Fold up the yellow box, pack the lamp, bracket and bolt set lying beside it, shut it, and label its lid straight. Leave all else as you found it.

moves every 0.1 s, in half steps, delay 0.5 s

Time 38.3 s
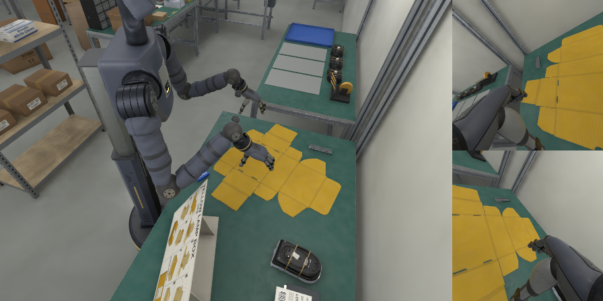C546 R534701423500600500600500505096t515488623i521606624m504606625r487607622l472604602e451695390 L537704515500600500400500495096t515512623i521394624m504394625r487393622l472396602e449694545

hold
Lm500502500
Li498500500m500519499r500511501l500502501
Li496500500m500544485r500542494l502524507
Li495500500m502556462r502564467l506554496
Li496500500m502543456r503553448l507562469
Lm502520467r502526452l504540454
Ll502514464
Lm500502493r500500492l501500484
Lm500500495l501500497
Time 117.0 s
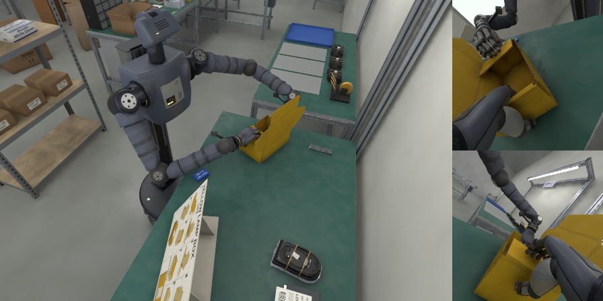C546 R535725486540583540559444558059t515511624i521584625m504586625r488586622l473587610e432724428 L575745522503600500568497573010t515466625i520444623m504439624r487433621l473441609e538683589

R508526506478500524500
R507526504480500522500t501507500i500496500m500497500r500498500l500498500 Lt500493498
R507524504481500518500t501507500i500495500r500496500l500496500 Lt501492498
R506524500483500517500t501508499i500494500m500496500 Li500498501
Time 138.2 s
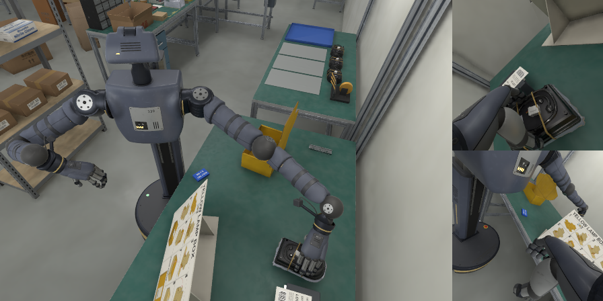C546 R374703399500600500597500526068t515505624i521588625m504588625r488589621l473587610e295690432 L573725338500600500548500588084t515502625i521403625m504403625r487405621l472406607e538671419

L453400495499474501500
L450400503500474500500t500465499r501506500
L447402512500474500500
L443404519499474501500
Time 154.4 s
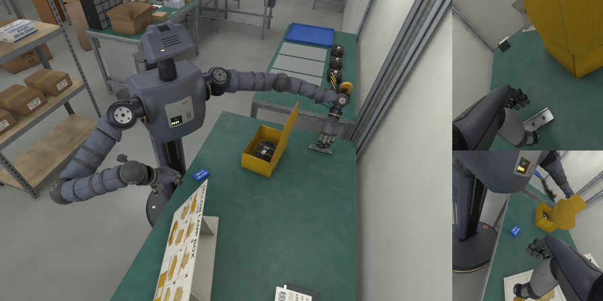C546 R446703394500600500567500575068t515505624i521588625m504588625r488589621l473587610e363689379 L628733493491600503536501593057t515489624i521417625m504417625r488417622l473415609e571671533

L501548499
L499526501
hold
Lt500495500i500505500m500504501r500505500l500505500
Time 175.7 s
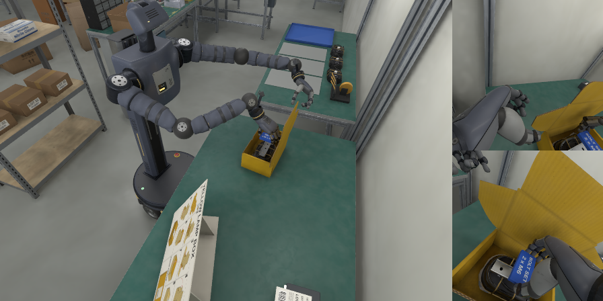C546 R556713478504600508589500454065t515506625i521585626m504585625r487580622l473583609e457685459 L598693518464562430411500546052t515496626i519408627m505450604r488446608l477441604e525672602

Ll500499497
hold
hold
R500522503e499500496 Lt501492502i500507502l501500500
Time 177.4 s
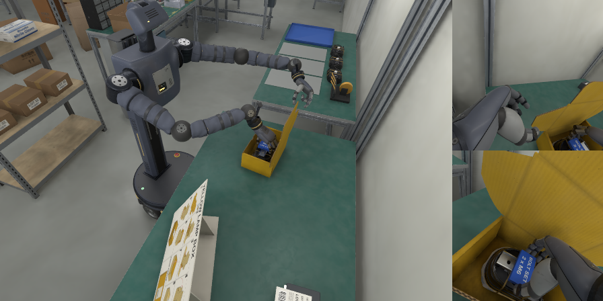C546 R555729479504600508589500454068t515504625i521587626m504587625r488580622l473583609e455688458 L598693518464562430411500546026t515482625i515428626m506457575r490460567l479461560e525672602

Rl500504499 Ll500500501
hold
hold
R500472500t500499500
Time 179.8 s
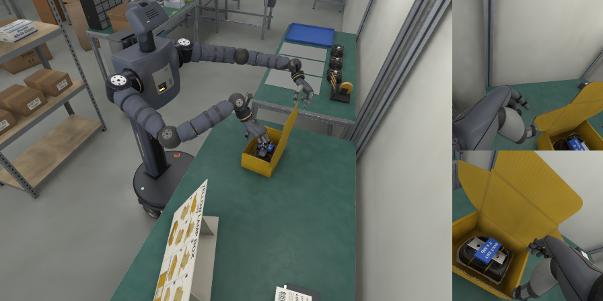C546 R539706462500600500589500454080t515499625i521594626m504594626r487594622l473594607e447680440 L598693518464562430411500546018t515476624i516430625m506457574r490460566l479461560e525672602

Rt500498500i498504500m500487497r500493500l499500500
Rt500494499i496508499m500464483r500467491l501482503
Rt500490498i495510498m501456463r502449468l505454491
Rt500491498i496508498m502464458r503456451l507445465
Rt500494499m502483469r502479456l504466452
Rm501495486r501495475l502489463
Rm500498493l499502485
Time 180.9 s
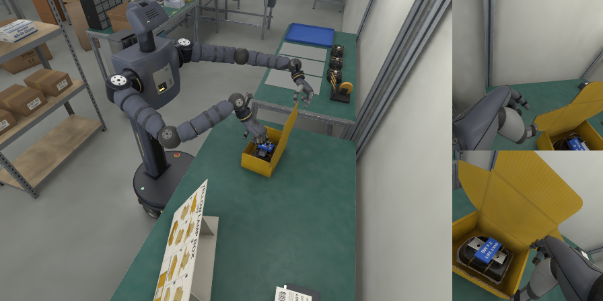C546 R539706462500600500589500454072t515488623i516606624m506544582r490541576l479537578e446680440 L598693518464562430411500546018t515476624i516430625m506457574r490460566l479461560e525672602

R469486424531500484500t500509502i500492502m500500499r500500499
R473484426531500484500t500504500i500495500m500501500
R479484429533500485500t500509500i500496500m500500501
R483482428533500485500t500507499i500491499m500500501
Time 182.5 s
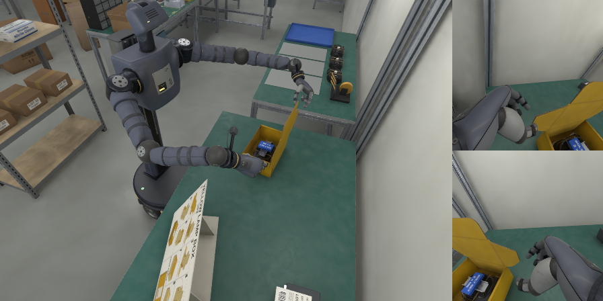C546 R537693419534567566589500454026t515518625i515574626m506544575r490540566l478539559e429687427 L598693518464562430411500546018t515476624i516430625m506457574r490460566l479461560e525672602

Rt500499501
R501502501
R501502501
R501502501i500501500
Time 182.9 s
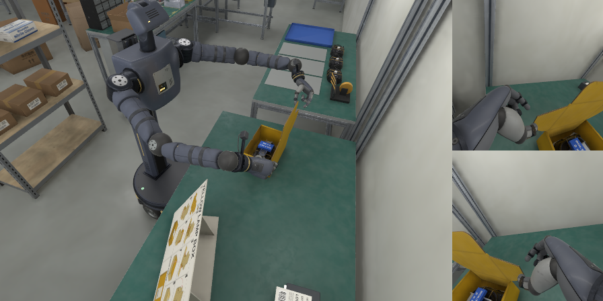C546 R547693420537561570589500453015t515524624i516565625m506543573r490540565l479539559e437683432 L599693519464561430411500546018t515476624i516430625m506457574r490460566l479461560e525672602

hold
hold
hold
R508512514t500501500i500499500 L492512486t500497500i500502500
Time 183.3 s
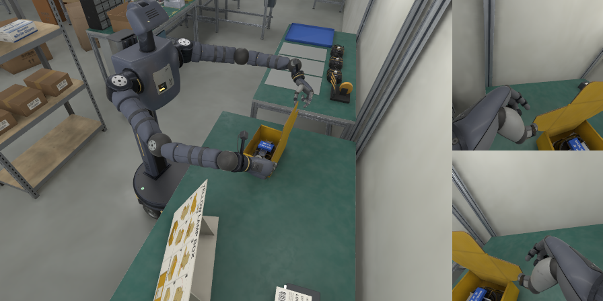C546 R547693420537561570588500453017t515524624i515569625m506543574r490540566l479539560e437683432 L599693518464561430411500546018t515476624i516430625m506457574r490460566l479461560e525672602

R516524529t500504500i500496500 L482524470t500491498i500508498m500500498r500500498l500500498
R518530533500498500500t500508499i500493499r500500499l500500499 L482528467t500499500i500501500m500499500r500500499l501500500
R516526529t500504500i500497500l500499500 L485524473t501492498i501508498m500500498r500500498l500500498
R514522526t500505499i500495499 L485522473t500501501i500499501m500500501r500500501l500500501
R511520523t501512497i502488497m500500497r500501498l501500498 L486520477t500498501i499502501
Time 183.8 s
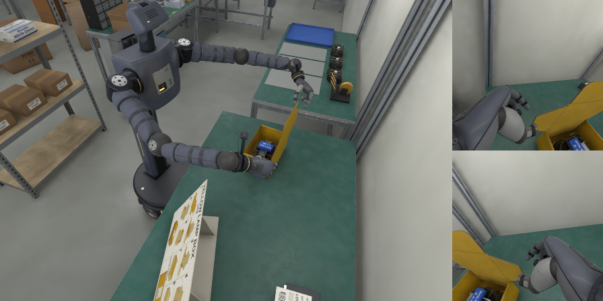C546 R547694420537562570588500453018t515524625i515569625m506543574r490540566l479539560e438683432 L598693518464562430411500546018t515476624i516430625m506457574r490460566l479461560e525672602

R507512516t500503499i500497499m500501500r500500501l501500500 L492512486t499501501i499499501
Rt501508498i501492498m500500498r500500499l501501498 Lt501487496i501513496m500500498r500499498l501500498
Rt499493502i498507502m500500502r500500501l500500501 Lt500496499i500505499m500500501r500499500l501500500
Rt499498502i499502502 Lt500498501i500502501m500500501r500500501
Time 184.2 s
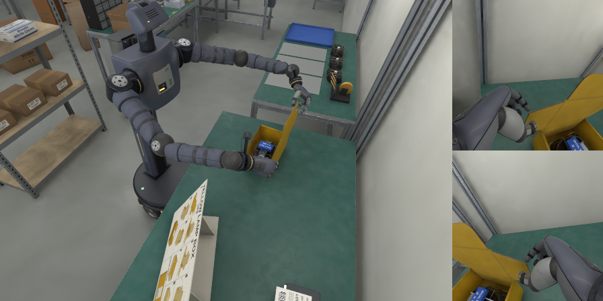C546 R551699427536562570589500454009t515530624i515564625m506543574r490540566l478539559e439686435 L595698512464562430411500546012t515472624i516434625m506456573r490460565l479461559e525675601

Rt499499502i499501502r500500501 Lt499503502i499497502r500500501
Rt500504501i500497501 Lt500500501i500501501
Rt500506500i501494500 Lt500496500i501504500
Rt500506500i501494500 Lt500495500
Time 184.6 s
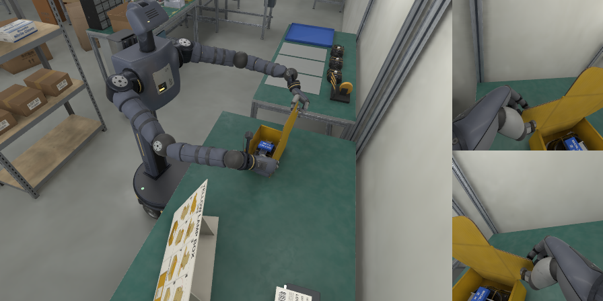C546 R552702430536562570589500454000t516536623i516558624m506544573r490540565l479539559e440688437 L593701509464562430411500546006t515468624i516438625m506457573r490460566l478461559e524677600

Rt500506500i501493500 Li501505500
Rt500503499i500496499 Lt500496500i500504500
Rt501512495i502487494m500500498r500500498l500500499 Lt500496500i500505500
Rt502523489i504478489m500500497r500500497l501500497 Lt500499500i500501500
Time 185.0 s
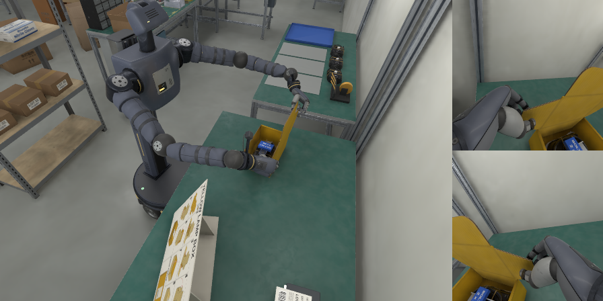C546 R552702430536562570589500454002t515535625i516559626m506544574r490540566l479539559e440688436 L593701509464562430411500546003t515466624i516440625m506457574r490460566l479461560e524677600

Rt504529486i506474486 Lt501490496i502510496m500500499r500500499l500500499
Ri505475486m500500497r500500497 Lt502480491i504520490m500500497r500500497l500500497
Ri505474486m500500497r500500497l501501497 Lt503473487i505527486
Rm500500497 L499500501i505525486m500500497r500500497
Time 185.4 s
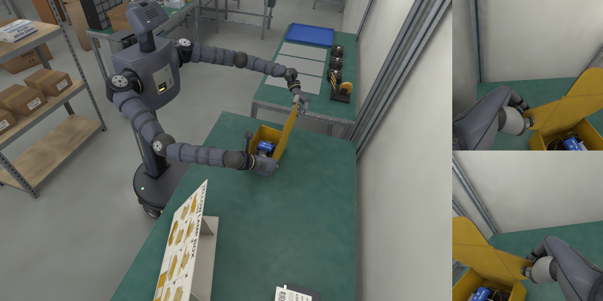C546 R552702430536562570589500454000t515539625i516554626m506544574r490540566l479539559e440688436 L593701509464562430411500546000t515461624i517445626m506457574r490459566l479461560e524677600

Rm500500497r500500497 Li505525487m500500497r500500497l501499498
Rm500500497r500501497l500500498 Lm500500497l501499498
Lm500500497r500500497l501499498
Rm500500497r500501498l500500498 Lm500500497r500500497l500500498
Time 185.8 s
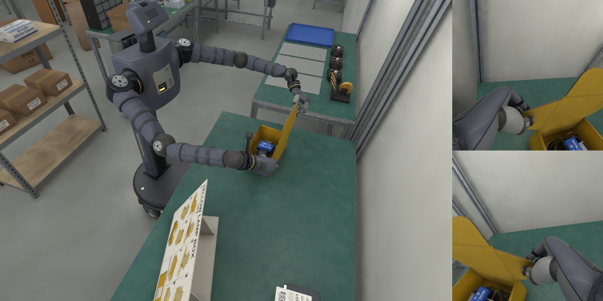C546 R552702430536562570589500454000t515541624i516553625m506544571r490540563l479539557e440688437 L593701509464562430411500546000t515460624i517447625m506457573r490460565l479461559e524677600

hold
Rm500500497r499501498l500501499 Lm500500497r500499497l500500498
R497496497
Lm500500497l500499498
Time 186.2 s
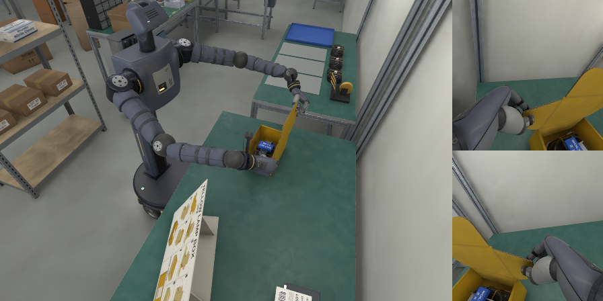C546 R552702430536562570589500454000t515541624i517553625m506544566r490541558l479540553e440688437 L593701509464561430411500546000t515459624i517447625m506456569r490460561l479460555e524677600

R497496497m500501499r500502499l500501499
R497496497e496494493 Lm500499498r499499499
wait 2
R489496503500516500500 L489500508501484499500
R477496511500532500500 L477500511501470499500
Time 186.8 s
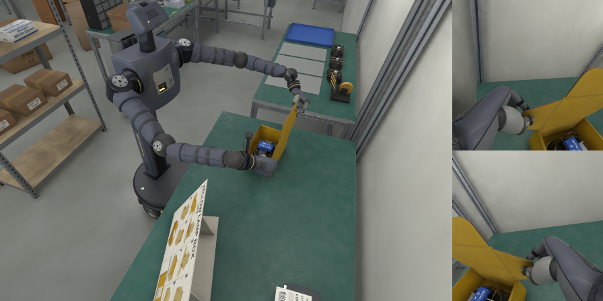C546 R552702430536562570589500454000t515541624i517553625m506544563r490542556l478541552e440688436 L593701509464561430411500546000t515459624i517447625m506456564r490459557l479459552e524677600

R470498518500536500500 L469500514500464500500
R474498519500536500500 L467500512500464500500
R480498519500534500500 L470502507499466501500
R483500522500532500500 L470502501499468501500
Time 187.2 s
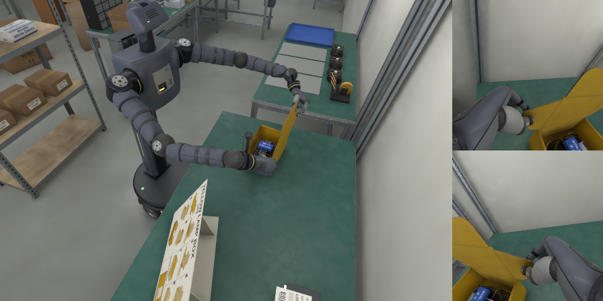C546 R552702430537562569588500453000t515541624i517553625m506545563r490543556l478542551e439688436 L593701508465562429410500544000t515459624i517447625m506455563r490458556l478459551e524677600

R484500527501532499500 L469500497499468501500
R487498532501534499500 L468498495499466501500
R489498538500534500500t507524489i505473486 L465498489500464500500
R492498544501534501500 L465498484500464500500
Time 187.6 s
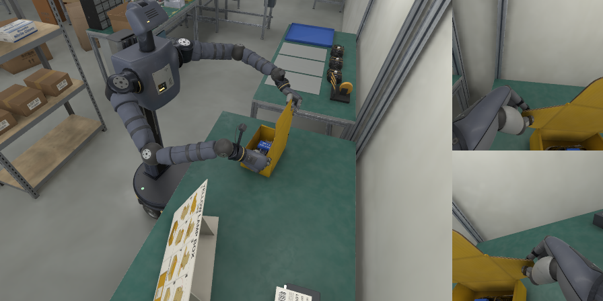C546 R547702433554562556572500430000t514542623i517553625m506545563r490543556l478542551e428697431 L588701511485562423402501519000t514459623i517447625m506455563r490458556l478459551e522672615

R495500547503534500500e525522537 L464498480499466501500
R498500547500534500500e530518540 L464500477499466501500
R499500545500534500500e537514547 L465500475500464500500
R502500545500534500500e542512552 L465500473500464500500
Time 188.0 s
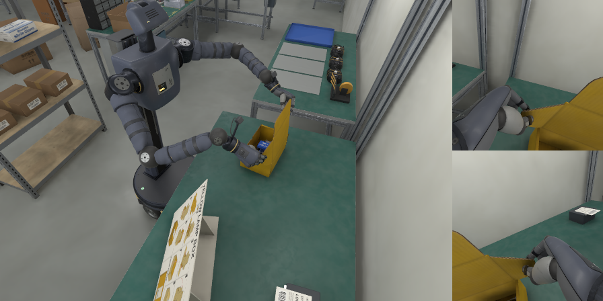C546 R544702436568562540551500414000t513543623i516554626m506545563r490543556l478542551e424703433 L582701512506562422400500493000t513458623i517447625m506455563r490458556l478459551e520672620

R508504551500532500500e546508553 L464504468500466500500
R508508557501530501500e546504556 L458510463501470501500
R496516551501520501500 L458520474501480501500
R484530541500508500500 L459532492500492503500
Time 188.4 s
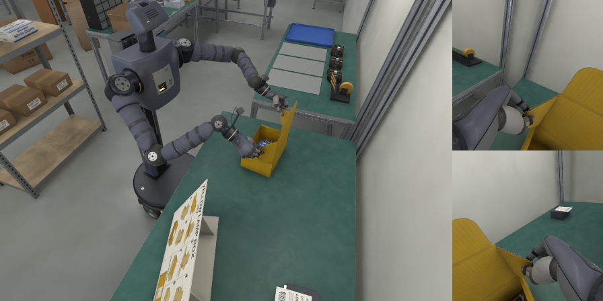C546 R542701444576562521526500403000t516542624i516554626m506545563r490543556l478542551e428708441 L576701508527562426406500466000t516459624i516447625m506455563r490458556l478459551e521677615

R475542535 L459546504
R474550528 L465554506
R478556521 L472558508t500476489i505528486r500499499l500499499
R483558517t501522490i505474488e470522498 L477560505501506504500
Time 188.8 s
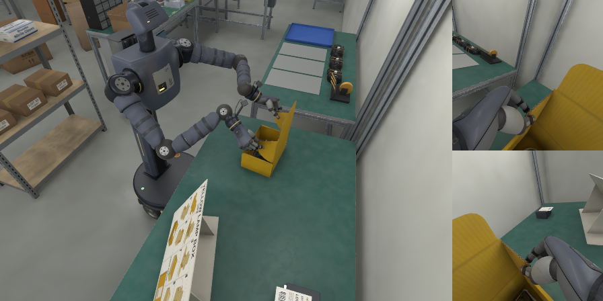C546 R543702452579561501501500400000t517541624i516555626m506545563r490543556l478542551e437710452 L569702503545561435417501444000t517459624i516446625m506455563r490458556l478459551e523681601

R493544513t500509497i501489496 L486546500
R500524508503494506500t500499500i500501500
Rt500498500i500502500
Rt500497500i500502500 L499510493
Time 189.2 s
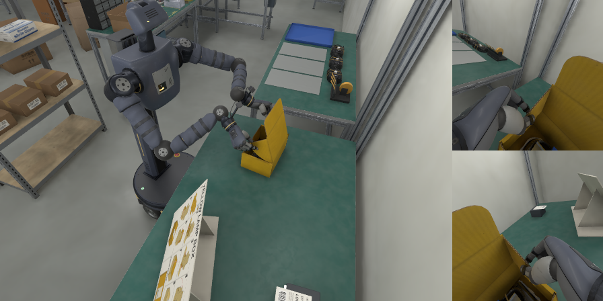C546 R537710457580560497498499400000t517542624i517556626m506545563r490543556l478542551e433716455 L562710505547560436419501441000t517459623i516445626m506455563r490458556l478459551e522686600

Rt500496500i500503500
Rt499489500i500508499m500499504r500498504l500499503
Rt498490500i499508498r500499503
Ri499507498m500499508r500498507l501498506
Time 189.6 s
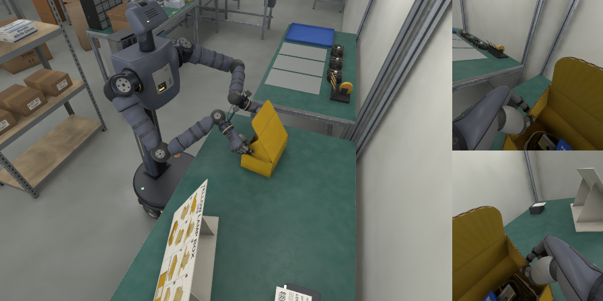C546 R535716459580561499499499400000t517540624i516558626m507545563r490543556l478542551e429719455 L560716507547560436419502442000t517459624i517445626m506455563r490457556l478458551e520690602

Ri499504499m500500505r500500504l500499504
Ri500500501r500500504l500500503
R480488500i500498501m500500503r500500502l500500502
R456472503i500502500m500500506r500499504l501499503 Lt499476488i505529485
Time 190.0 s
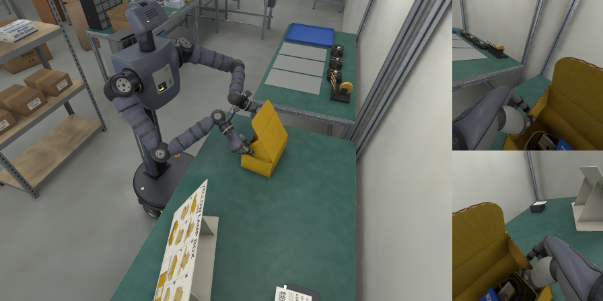C546 R535717459579562500500500400006t517533624i516564626m507544564r490542558l478541552e429719455 L560716507547560435419502442000t517459624i517445626m506455563r490457556l478458551e520690602

R446464505500498500500t500506499i501495499m500500503r500499502l501499502
R450462506497494500500t500510498i501492498m500500499r500500499l501500499
R467456515489484500500t500507499i501492499m500500498r500500498e486492474
R483452525482476498500t500498500i499500500m499500500r500499500l500501500e493482467
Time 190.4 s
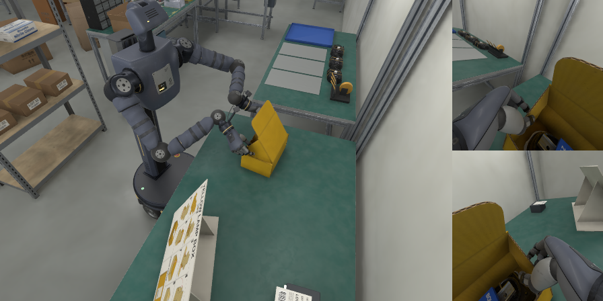C546 R534717459579562500501500400013t516528624i515569625m507544570r490542563l478540557e429719455 L560716507547560435419501442000t517459624i517445626m506455563r490457556l478458551e520690602

R492448530479472498500t500490501i499506501m499500502r500500502l500500502
R497448531479470498500r500500502
R501450533477470497500t500492501i500506501
R504452535479470495500 L497510494
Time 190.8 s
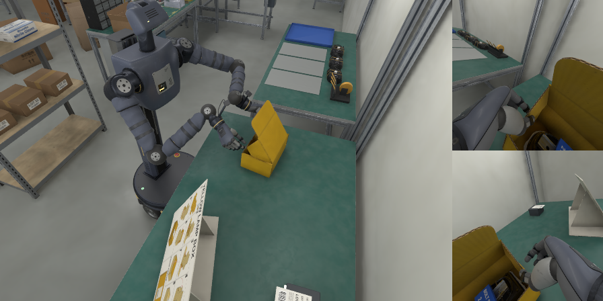C546 R524708461579562502504498400004t515535623i516563624m507544572r490541564l479539558e424720452 L560716506547560435418501442000t517460623i517446625m506455563r490457556l478458551e520690602

R508454537480470497500t500496501i500503501e513470476
R512456538479470498500i500502500
R518458538479468498500t500497500i500502500
R522460540479468498500t500499500 Lt498475489
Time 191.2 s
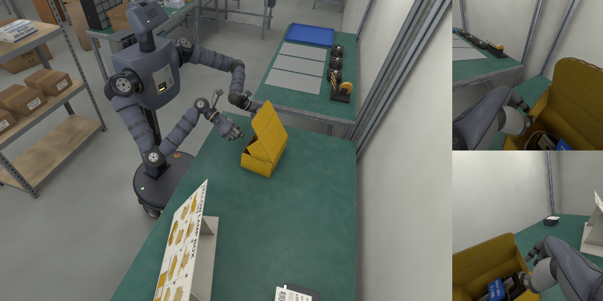C546 R522697468579561509526481405013t515527624i515567625m506544574r490541566l479539559e424716446 L560716506547560435418501442000t517460623i517446625m506455563r490457556l478458551e520690602

R525464543479470498500t500498500i499503500
R528468543480470497500t500498500
R533472543480470497500t500497500i499503500e524462491
R536474543479470498500t500498500
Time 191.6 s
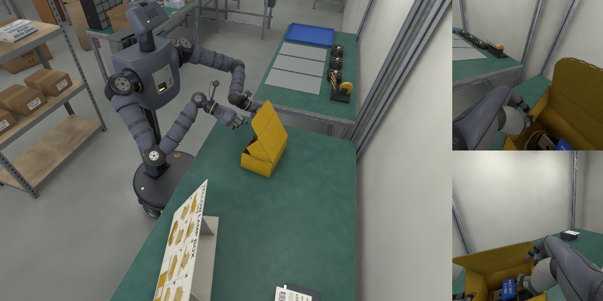C546 R524686477577562517546466418020t515523625i516571626m506544574r490541566l479539560e427710441 L560716507547560435418501442000t517460623i517446625m506455563r490457556l478458551e520690602

R537478542477470497500t500497500i500502500
R539482540480470497500
R528488526487480498500
hold
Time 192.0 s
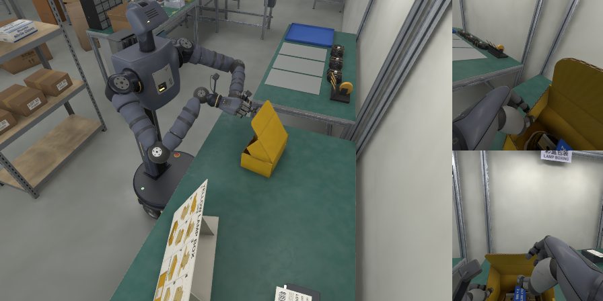C546 R529679487573564524562453437023t515521624i515573625m506543574r490541566l479539560e432703439 L560716507547560435418501442000t516460624i517446625m506455563r490457556l478458551e520690602

hold
hold
hold
hold
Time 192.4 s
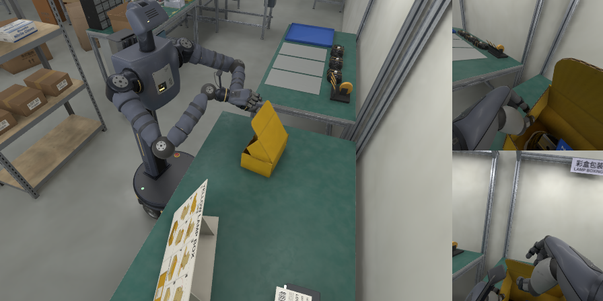C546 R537674497568567529572443461027t515518624i515576626m506543574r490541566l479539560e438694438 L560716507547560435418501442000t516460624i517446625m506455563r490457556l478458551e520690602

R501502499
R503504497
hold
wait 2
R513520493
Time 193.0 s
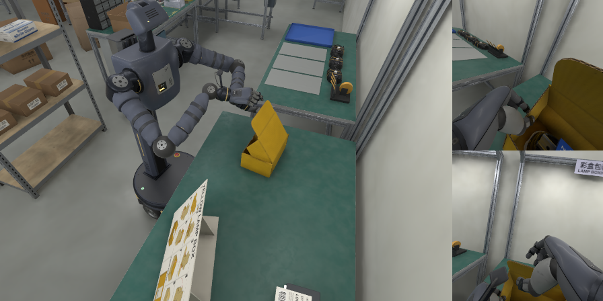C546 R538674497568567529573443462027t515517624i515576626m506543574r490541566l479539560e439693438 L560716507547560435418501442000t516460624i517446625m506455563r490457556l478458551e520690602

R526540489e494512503
R526546489500502500500
R517544492
R499538501499500499500 Lt497475488i505529484
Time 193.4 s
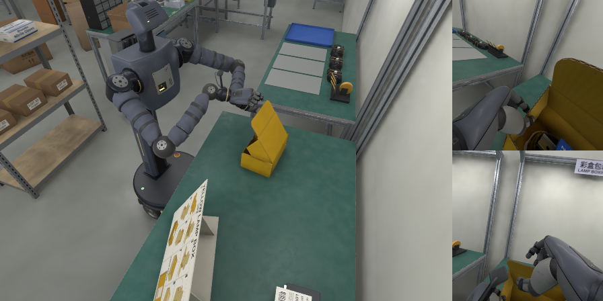C546 R538674497568567529573443462027t515517624i515576626m506543574r490541566l479539560e439694439 L560716507547560435418501442000t516460624i517446625m506455563r490457556l478458551e520690602

R486540508499500499500
R484544510501500499500
R484546510501498496500
R486548508500498494500
